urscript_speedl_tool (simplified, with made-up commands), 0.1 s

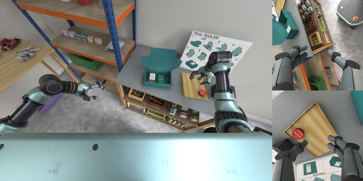R 451 569 412, 11 99 12, -72 0 69, 54, tips 0 -36 145, 12 35 147, -12 35 147. L -227 515 280, 50 82 28, -61 56 -56, 55, tips 0 37 146, 12 -35 146, -12 -35 146. Base. Head 0 60. Camera 687, 0 87 50, 100 0 0

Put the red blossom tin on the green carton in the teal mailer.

right: speedl(in_tool([-0.069, -0.260, 0.011, 0.08, -0.01, 0.49]), a=5)
right: rq_move(146)
right: set_thumb([0.000, 0.000, 0.000])
right: set_index([0.000, 0.000, 0.000])
right: set_middle([0.000, 0.000, 0.000])
left: speedl(in_tool([0.000, 0.000, 0.000, 0.00, 0.00, 0.00]), a=5)
left: rq_move(143)
left: set_thumb([0.000, 0.000, 0.000])
left: set_index([0.000, 0.000, 0.000])
left: set_middle([0.000, 0.000, 0.000])
set_base([0.000, 0.000, 0.00])
set_head([0.00, 0.00])
